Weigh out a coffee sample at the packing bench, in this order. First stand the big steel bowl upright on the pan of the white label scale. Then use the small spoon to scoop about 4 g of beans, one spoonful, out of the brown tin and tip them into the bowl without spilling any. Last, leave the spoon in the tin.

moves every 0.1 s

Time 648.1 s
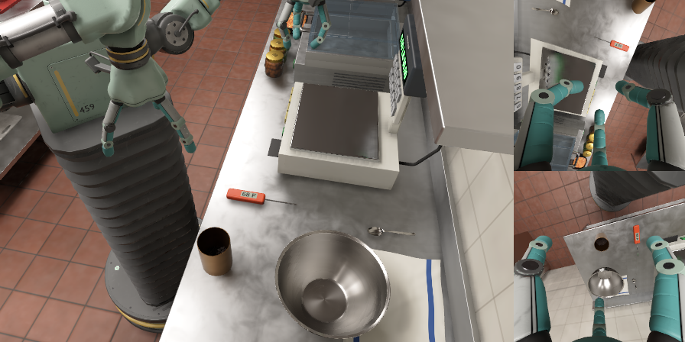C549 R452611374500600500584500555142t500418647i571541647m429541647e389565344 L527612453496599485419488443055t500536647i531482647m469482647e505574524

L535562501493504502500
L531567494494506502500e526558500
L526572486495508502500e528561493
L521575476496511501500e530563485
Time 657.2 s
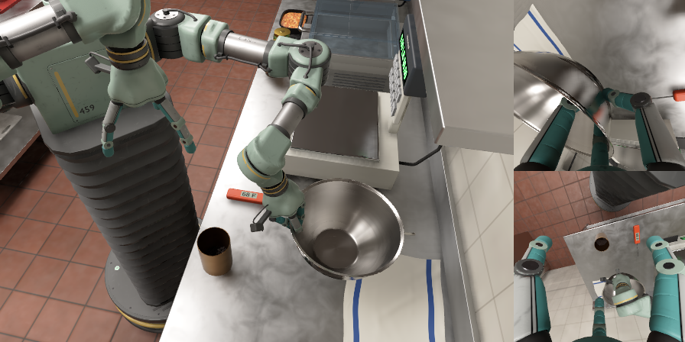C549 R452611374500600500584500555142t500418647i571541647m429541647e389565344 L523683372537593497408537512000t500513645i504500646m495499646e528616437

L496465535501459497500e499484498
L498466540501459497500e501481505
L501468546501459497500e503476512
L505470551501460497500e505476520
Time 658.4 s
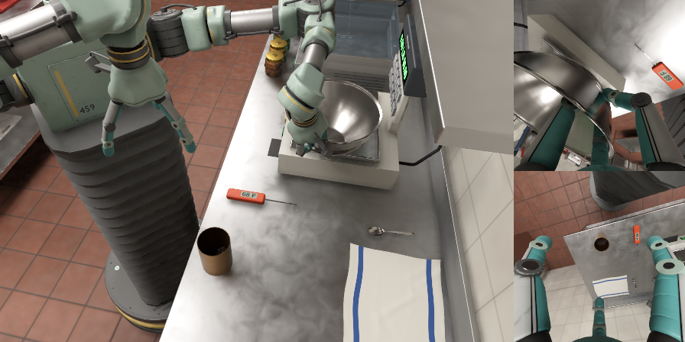C549 R452611374500600500584500555142t500418647i571541647m429541647e389565344 L536666424521591536451542424000t500513645i504500646m495499646e534603470

L531502568502478498500
L531504567502479498500
L530504563501481498500
L528504558501483499500
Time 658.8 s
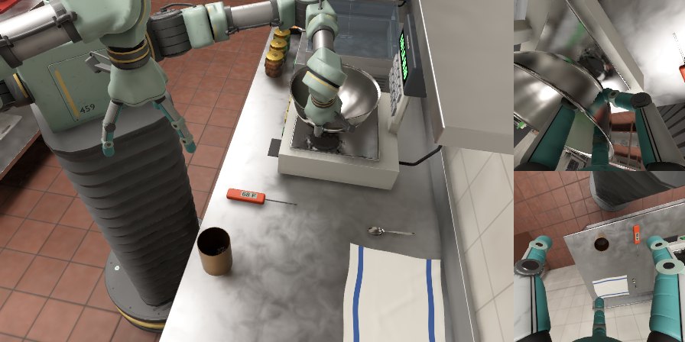C549 R452611374500600500584500555142t500418647i571541647m429541647e389565344 L546668444514591540469542415000t500513645i504500646m495499646e533606488

L525504549502486499500
L520503541502489499500
L515502531502492499500
L510501522502494499500
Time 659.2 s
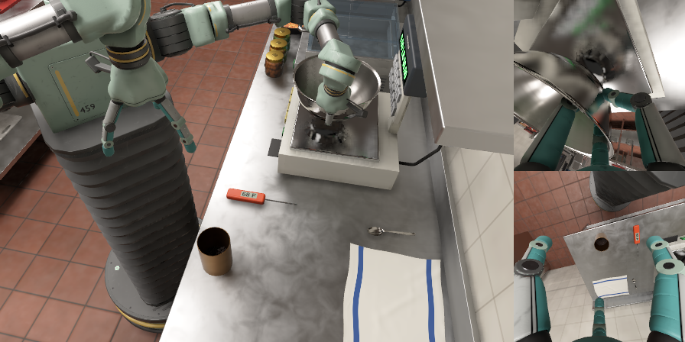C549 R452611374500600500584500555142t500418647i571541647m429541647e389565344 L553669456509591541480542412000t500513645i504500646m495499646e530609500

L505499514
L502498507
hold
hold
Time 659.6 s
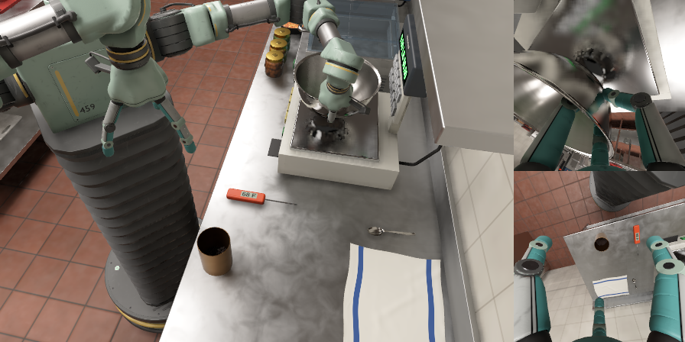C549 R452611374500600500584500555142t500418647i571541647m429541647e389565344 L554670459508590542482543412000t500513645i504500646m495499646e529609502

L498498500502500499500
hold
hold
L498499500
L498502500500500499500
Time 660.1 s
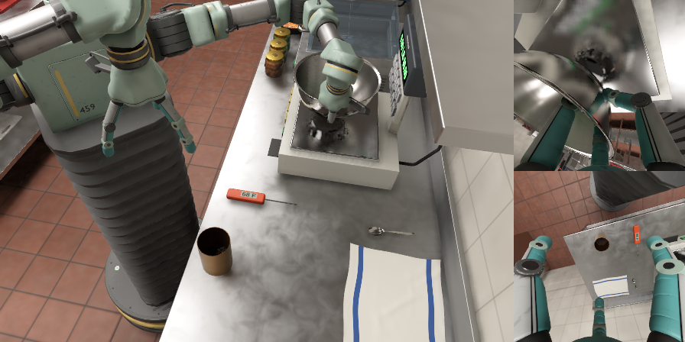C549 R452611374500600500584500555142t500418647i571541647m429541647e389565344 L554670459509590543482544412000t500513645i504500646m495499646e529609501

L498506501499500500500
L498510501498500500500
L498511501498500500500
L498511501
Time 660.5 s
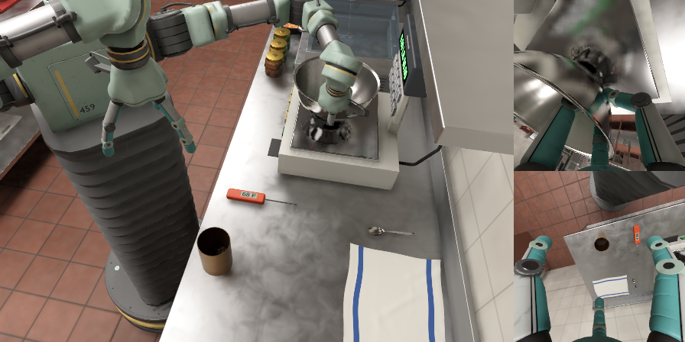C549 R452611374500600500584500555142t500418647i571541647m429541647e389565344 L554673459509591541482541411000t500513645i504500646m495499646e529611503

L498509500
L498506500
hold
hold
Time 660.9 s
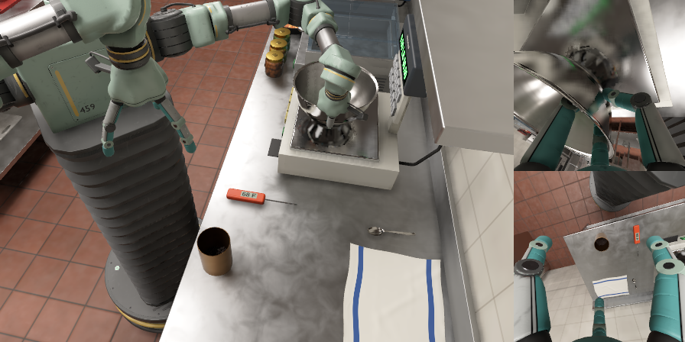C549 R452611374500600500584500555142t500418647i571541647m429541647e389565344 L554676459509591540482541410000t500513645i504500646m495499646e529612503

hold
hold
L498498501499500500500t500474482i466517466m534518466
Lt500488492i484507485m516507485
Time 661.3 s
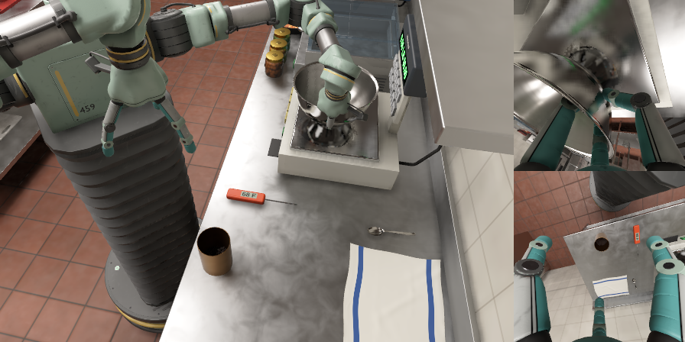C549 R452611374500600500584500555142t500418647i571541647m429541647e389565344 L554676459509591539482540410000t500513645i504500646m495499646e529612503

Lt500506500i508493498m492493498
Lt500513501i518488500m483488500
Lt500514502i520487501m480488501
Li514491503m486492503
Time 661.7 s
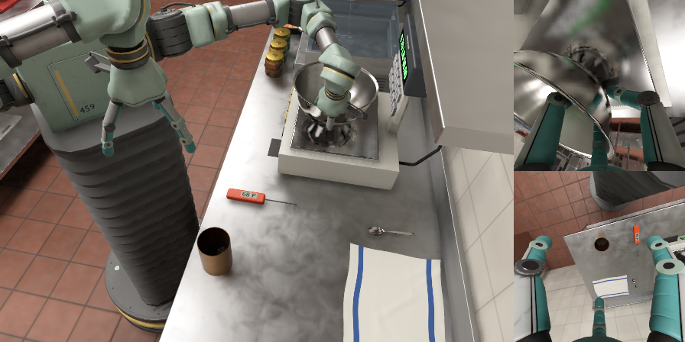C549 R452611374500600500584500555142t500418647i571541647m429541647e389565344 L554676459509592539482540410026t500523646i517491645m483490645e529612503

Lt500503501i505496501m494497501
hold
Lt500499500m501500500
hold
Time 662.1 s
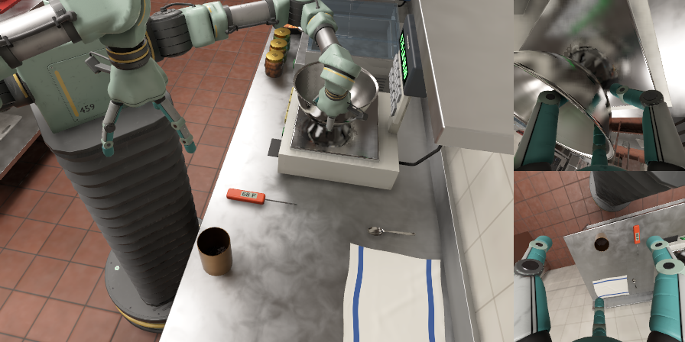C549 R452611374500600500584500555142t500418647i571541647m429541647e389565344 L554676459509592539482540410037t500526647i523487646m477487646e529612503

hold
L498494499
L498488498
L498478496
L497468494
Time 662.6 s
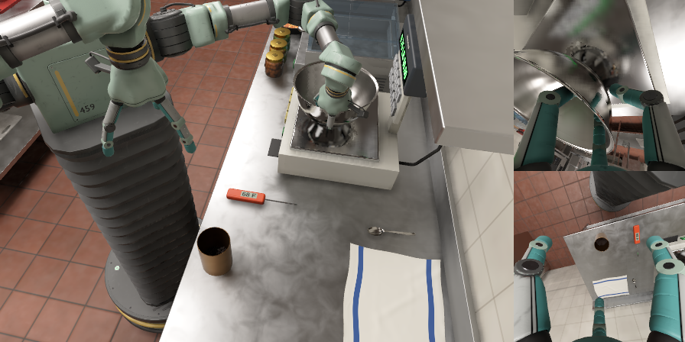C549 R452611374500600500584500555142t500418647i571541647m429541647e389565344 L554673458509592539482540410036t500526646i523487646m478487646e529611503

L497456492
L496448488
L497447483499497498500e503472483
L499453477498493495500e503469479
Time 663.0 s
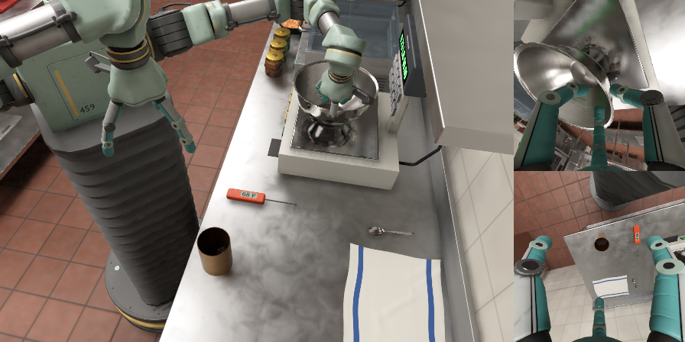C549 R452611374500600500584500555142t500418647i571541647m429541647e389565344 L553659454509592538483539410036t500526647i522487646m478487646e529606501

L504470468495486490500
L509489460491479485500
L515514451487471480500
L520533444483465477500
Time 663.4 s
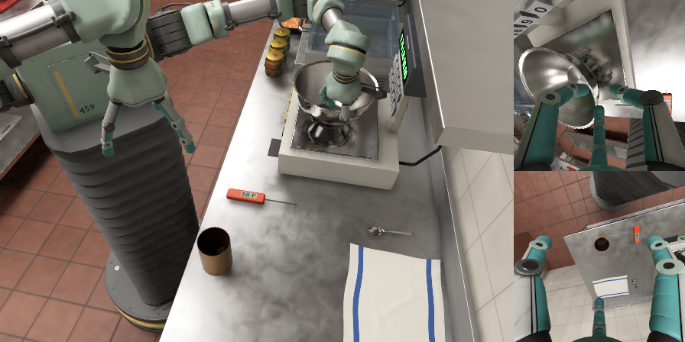C549 R451611374500600500584500555142t500418647i571541647m429541647e389565344 L556655444514593534504534406036t500526647i522487646m478487646e531601493

L524547441480460476500
L526554439477458475500
L527559440475458477500
L528561442473458478500
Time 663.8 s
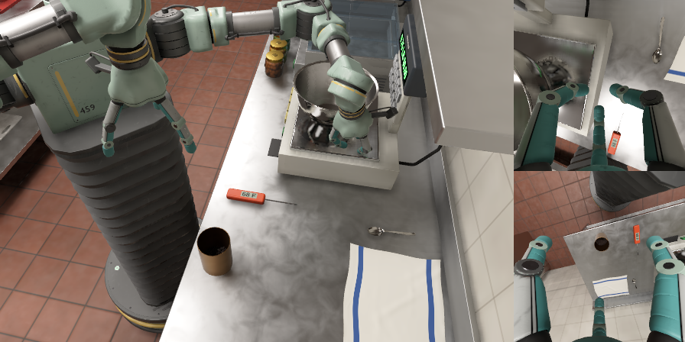C549 R452611374500600500584500555142t500418647i571541647m429541647e389565344 L566672423528594521553504415036t500526647i522487646m478487646e534610481

L528563444472459480500
L529564446471460481500
L530565447470461483500
L530565449470463485500
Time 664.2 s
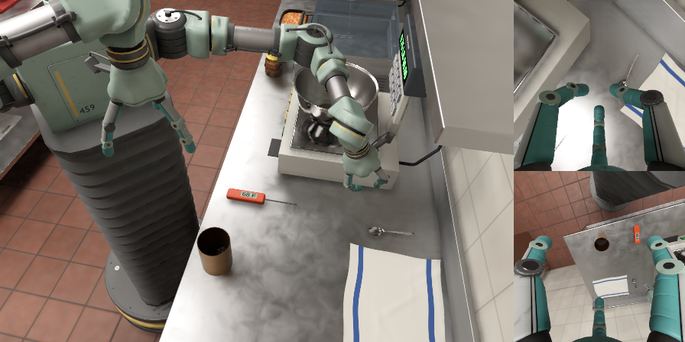C549 R452611374500600500584500555142t500418647i571541647m429541647e389565344 L575692406539592508580470448036t500526647i522487646m478487646e534623470

L528562454471466487500
L525555461474470489500
L519544470479477492500e489534469
L514531479485483494500e491522474
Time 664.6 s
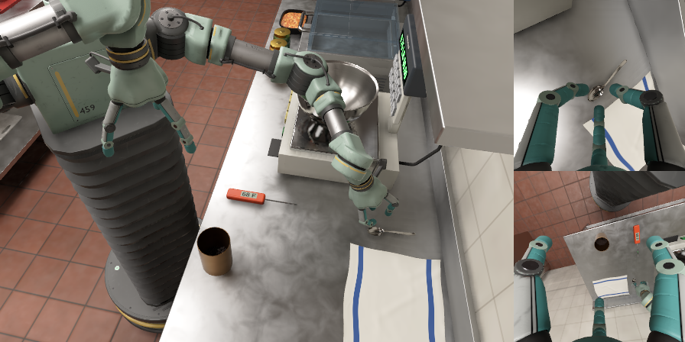C549 R452611374500600500584500555142t500418647i571541647m429541647e389565344 L583709393547588498587453485036t500526647i522487646m478487646e531638460

L508518488491490496500e494511482
hold
hold
hold
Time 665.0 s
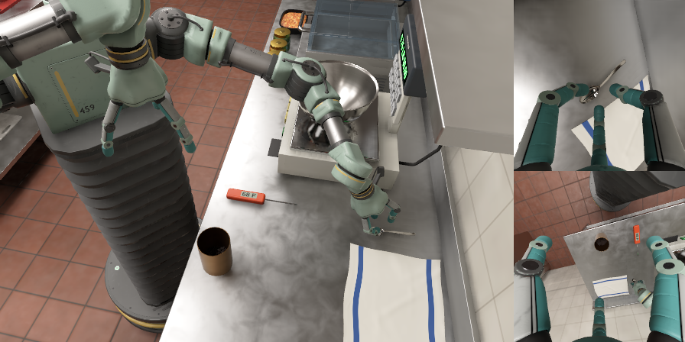C549 R452611374500600500584500555142t500418647i571541647m429541647e389565344 L585712391550587496586450493036t500526647i522487646m478487646e530640456

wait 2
Lt500496501i499501501m500501501
Lt500484501i494502502m500501505
Lt500464497i494501506m504503506
Lt500449486i492501508m507505507
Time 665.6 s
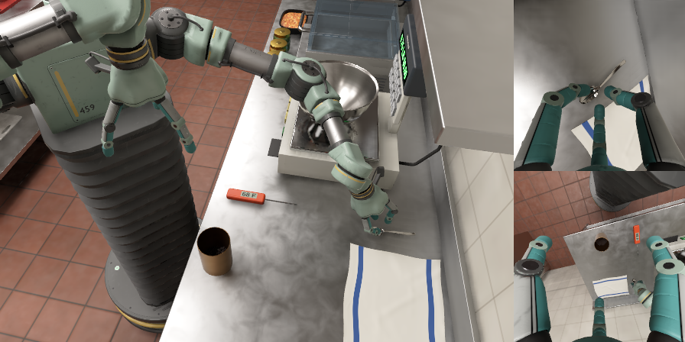C549 R452611374500600500584500555142t500418647i571541647m429541647e389565344 L585712391550587496586450493024t500511648i519487649m477487651e530640457

Lt500458485i493500506
hold
Li496501500
Lt500499499i498501499m503502499
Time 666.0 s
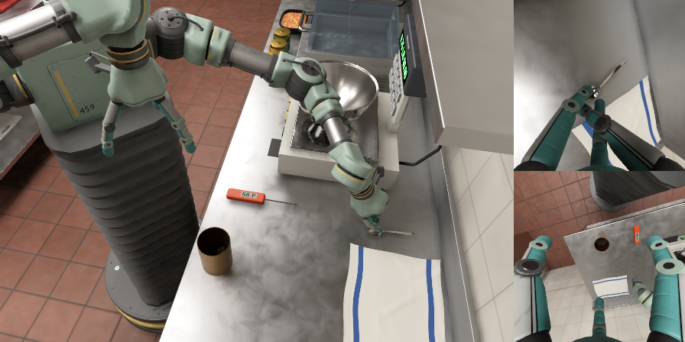C549 R452611374500600500584500555142t500418647i571541647m429541647e389565344 L585712391550587496586450493029t500470633i513487655m484492655e530640457

Lt500506504i494505492m510505491
Lt500517510i498505476m504502476
Lt500526513i501504461m501500461
Lt500523510i509499462m492495462
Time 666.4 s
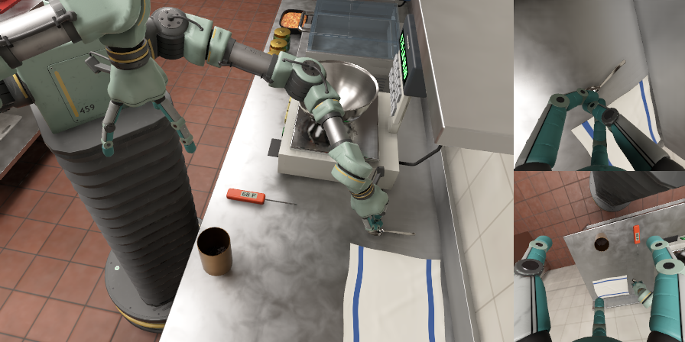C549 R452611374500600500584500555142t500418647i571541647m429541647e389565344 L585712391550587496586450493011t500479638i509495636m491497635e530640457

Li507496473m493493475
Lt500515507i499498485m498495485
Lt500506502i503497497m497497496
Lt500502500i502498498
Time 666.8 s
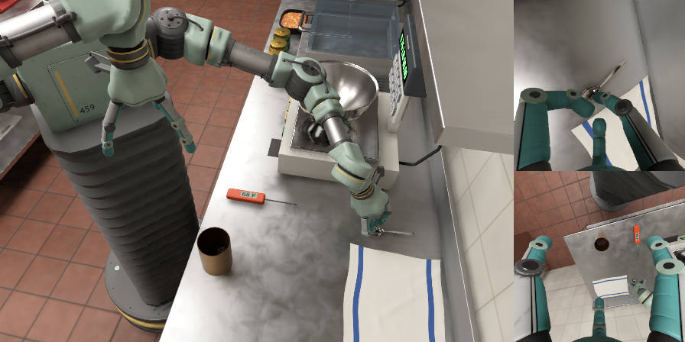C549 R452611374500600500584500555142t500418647i571541647m429541647e389565344 L585712391550587496586450493008t500498646i515492609m484491609e530640457

hold
hold
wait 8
Le501492494
Le502486492
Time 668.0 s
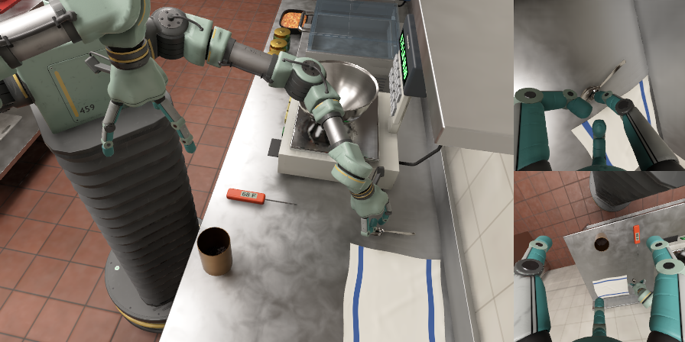C549 R452611374500600500584500555142t500418647i571541647m429541647e389565344 L585712391550587496586450493010t500500647i517490608m483490609e530640456

Le503481490
L499497500e502481490
Le502482488
Le501482488
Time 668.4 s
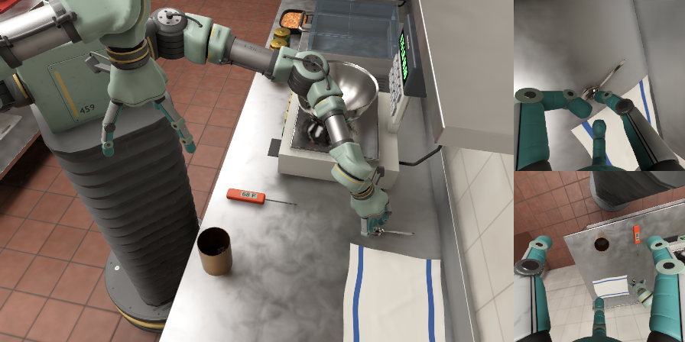C549 R452611374500600500584500555142t500418647i571541647m429541647e389565344 L585712391550587496586450493010t500500647i517490608m483490609e531634454

Le500481488
Le500482486
Le499483487
hold
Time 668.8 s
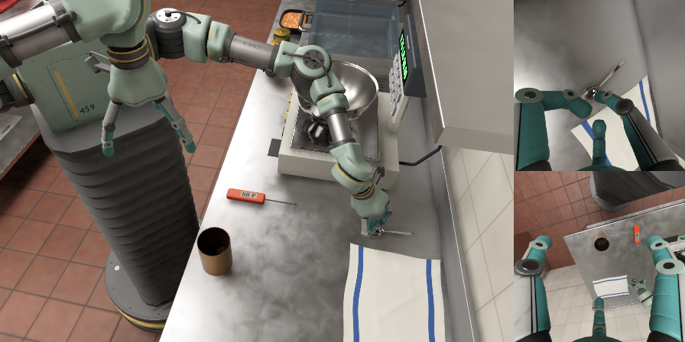C549 R452611374500600500584500555142t500418647i571541647m429541647e389565344 L585712391550587496586450493010t500500647i517490608m483490609e532628452

hold
hold
hold
hold
Rt500503500i497499500m503499500 L497501500
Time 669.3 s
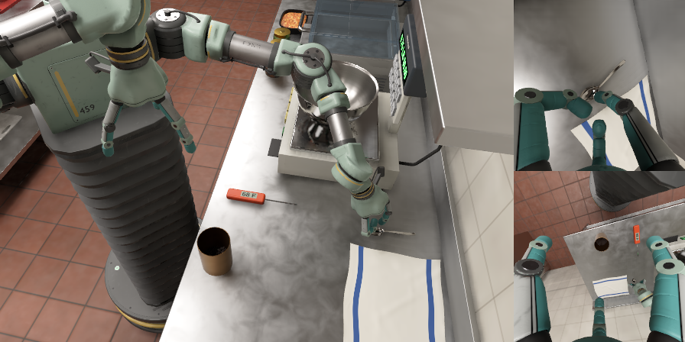C549 R452611374500600500584500555142t500418647i571541647m429541647e389565344 L585712391550587496586450493010t500500647i517490608m483490609e532626451

Rt500512500i490494500m510494500 L497504500
Ri490494500m510494500 L496511499
Rt500510500i491494500m509494500 L495516498
Rt500507499i491495499m509495499 L494520498
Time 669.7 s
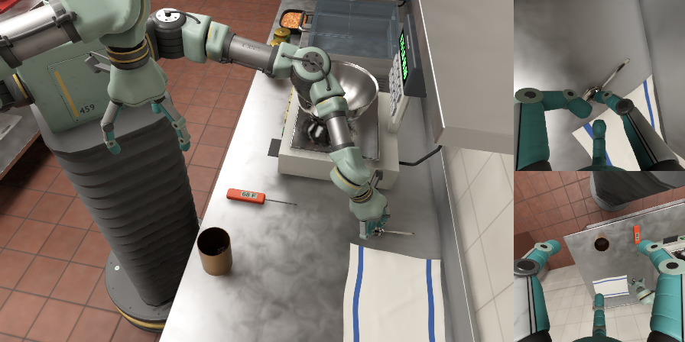C549 R452611374500600500584500555121t500431647i559534647m441534647e389565344 L584716391550587496586450493010t500500647i517490608m483490609e531628450

Rt500506500i491495500m509495500 L495521498
Rt500505500i490495500m510495500 L496520499
Rt500506500i490494500m510494500 L496516500
Rt500507500i490494500m510494500 L493511501500502500500
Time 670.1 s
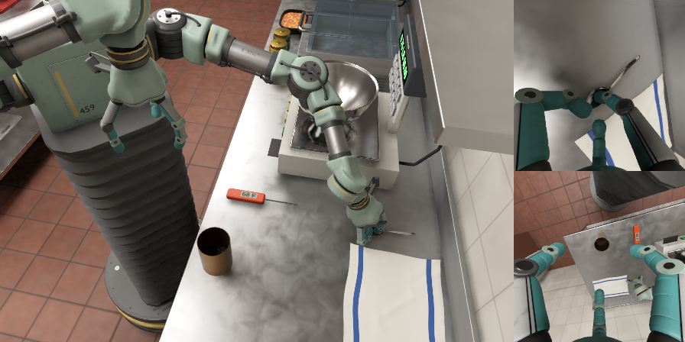C549 R452611374500600500584500555102t500437647i549529647m451529647e389565344 L584722390550587496586450493010t500499646i517490608m483490609e530632447

Rt500508500i490494500m510494500 L488506501500503501500
Rt500508500i490494497m510494497 L478506501501507502500
Rt500508500i490494493m510494493 L468506502503511504500
Rt500508500i490494490m510494490 L456505502504515505500
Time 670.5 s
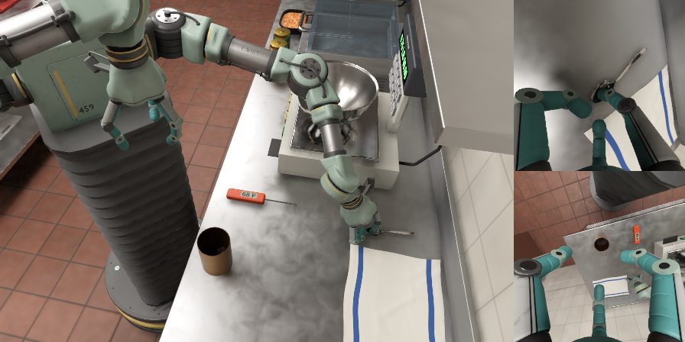C549 R451611374500600500584500555072t500448647i535520642m465520642e389565344 L578722390549587493586451486014t500506649i517490608m483490609e531632449

Rt500508500i489494489m511494489 L446505504506519506500t500494497
Rt500512494i490494492m510494492 L439505504506521507500
Rt500512491i491495495m509495495 L435505505506522508500t500491496e503491509
Rt500512488i493496498m507496498 L433505505506522508500
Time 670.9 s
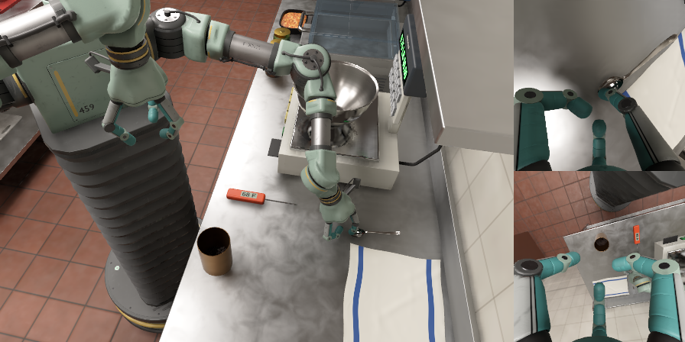C549 R452611374500600500584500555045t500462640i524514633m476514633e389565344 L562722390542590488583456466014t500507650i517490608m483490609e532629454

Rt500512490 L433505505507522508500t500490495
Rt500509494 L433505505507523508500t500489494
Rt500507498 L432506505507523508500t500488494
Rt500505500 L432506506507523509500t500488494
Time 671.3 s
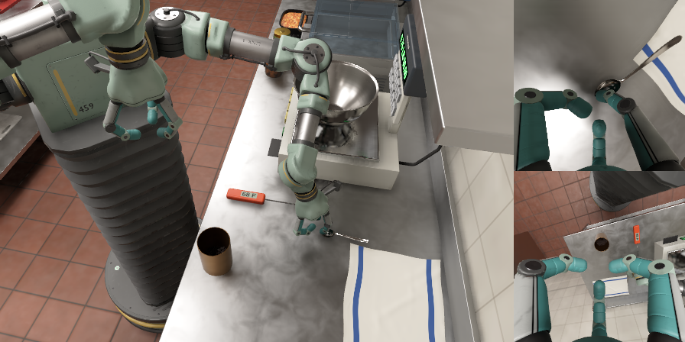C549 R451611374500600500584500555034t500472633i520512632m480512632e389565344 L545722390535593485577463448012t500502647i517490608m483490609e533626455

Rt500496503i497498499m503498499 L432506506508523509500t500489495
Rt500504498i488493493m512493493 L432506506508523508500e498498486
Rt500503499i501500500m499500500 L432506505507523508500e497498482
L433506505507523508500t500497499
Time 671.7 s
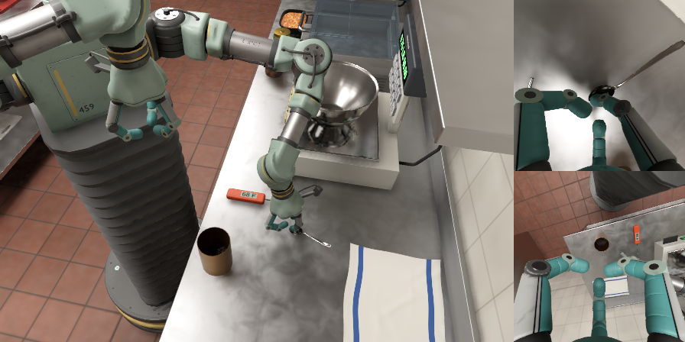C549 R452611374500600500584500555023t500476632i515509630m485509630e389565344 L523722391523596485563473427015t500492642i517490608m483490609e533624453

Rt500501500i507504504m493504504 L433505506507523508500t500498500
L433505505507523507500t500502502
L434504505506523507500t500505503
L434504505506523507500t500508505
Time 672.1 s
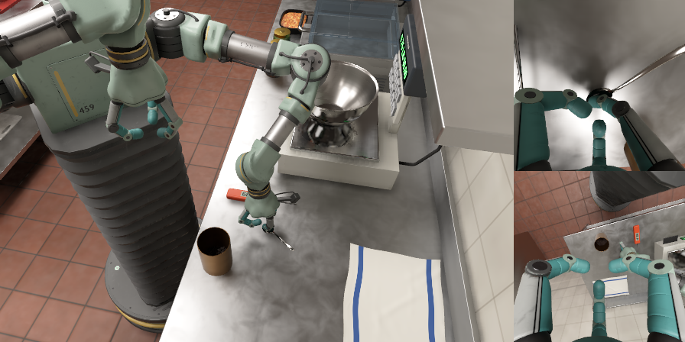C549 R452611374500600500584500555031t500477632i520512633m480512633e389565344 L504723392513598487545482413016t500490641i517490608m483490609e531624446

L437504505506522507500t500508505
L443503505505519506500t500508505e489504470
L452501504505516505500t500506505
L464495503503512504500t500508505
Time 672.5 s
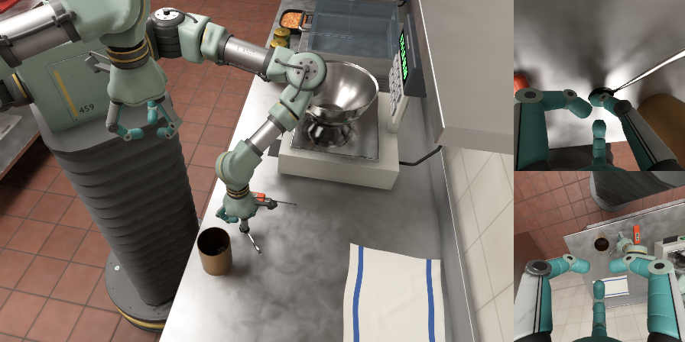C549 R452611374500600500584500555031t500477632i521512633m479512633e389565344 L488722393505599490528489405015t500493643i517490608m483490609e528624438

L476488502502508503500t500509506
L486480502t500509506
L492474501t500509505
L496473501t500503501
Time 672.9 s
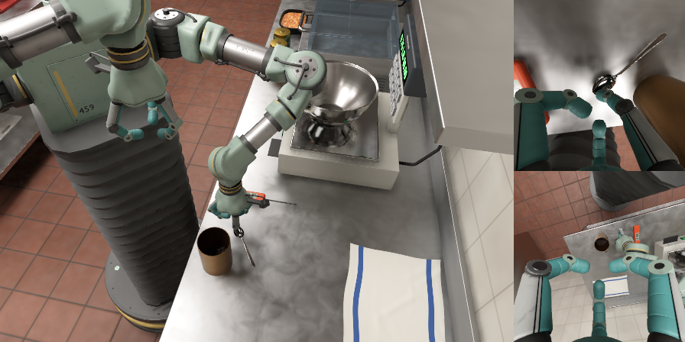C549 R452611374500600500584500555031t500477632i521512633m479512633e389565344 L483717393502600491523491403012t500504649i517490608m483490609e528622436

L498477501t500498498
L498484501
Lt500497498
hold
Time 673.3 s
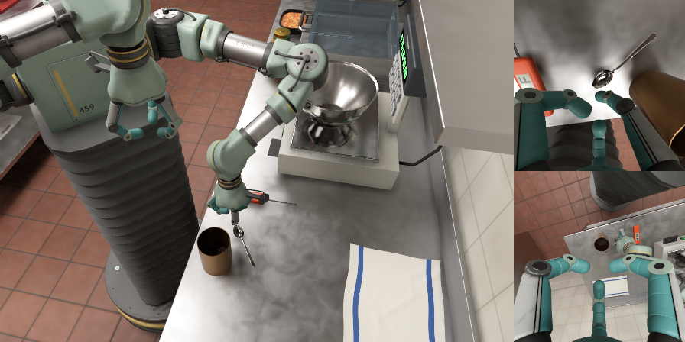C549 R452611374500600500583500555031t500477632i521512633m479512633e389565344 L483713393502600491523491403010t500501647i517490608m483490609e528618437

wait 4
R497498501
R496498501
hold
R496498501
